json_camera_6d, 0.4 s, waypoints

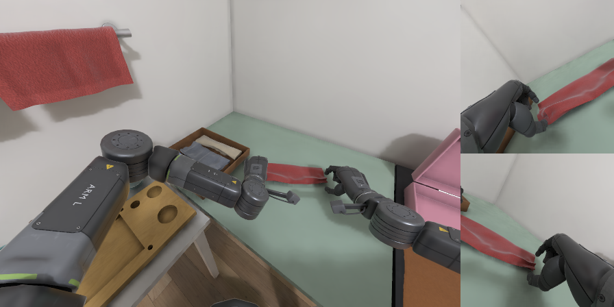R 344 95 541, -2 25 97, 14 -96 25, 25, tips 15 19 124, 15 74 125, 7 44 74, -10 40 66, -21 39 59. L 117 69 581, 20 28 94, -13 96 -26, 25, tips 15 -19 124, 15 -74 125, 7 -44 74, -10 -40 66, -22 -39 60. Base. Head 12 32. Camera 1261, -4 -75 -66
{"right": {"position": [0.344, 0.095, 0.541], "rotation": [-0.990, -0.140, 0.018, 0.140, -0.959, 0.245], "gripper": 0.025, "thumb": [0.015, 0.019, 0.124], "index": [0.015, 0.074, 0.125], "middle": [0.007, 0.044, 0.074], "ring": [-0.010, 0.040, 0.066], "little": [-0.021, 0.039, 0.059]}, "left": {"position": [0.117, 0.069, 0.581], "rotation": [0.971, 0.075, -0.229, -0.134, 0.957, -0.257], "gripper": 0.025, "thumb": [0.015, -0.019, 0.124], "index": [0.015, -0.074, 0.125], "middle": [0.007, -0.044, 0.074], "ring": [-0.010, -0.040, 0.066], "little": [-0.022, -0.039, 0.060]}, "base": [0.000, 0.000, 0.000], "head": [0.202, 0.550]}

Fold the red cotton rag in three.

{"right": {"position": [0.340, 0.063, 0.519], "rotation": [-0.993, 0.055, -0.101, -0.104, -0.811, 0.576], "gripper": 0.025, "thumb": [0.015, 0.019, 0.124], "index": [0.015, 0.075, 0.125], "middle": [0.007, 0.044, 0.074], "ring": [-0.010, 0.040, 0.066], "little": [-0.022, 0.039, 0.059]}, "left": {"position": [0.118, 0.038, 0.559], "rotation": [0.888, 0.292, -0.355, -0.443, 0.748, -0.494], "gripper": 0.025, "thumb": [0.014, -0.018, 0.124], "index": [0.015, -0.074, 0.125], "middle": [0.007, -0.044, 0.073], "ring": [-0.010, -0.040, 0.066], "little": [-0.021, -0.039, 0.059]}, "base": [0.000, 0.000, 0.000], "head": [0.202, 0.550]}
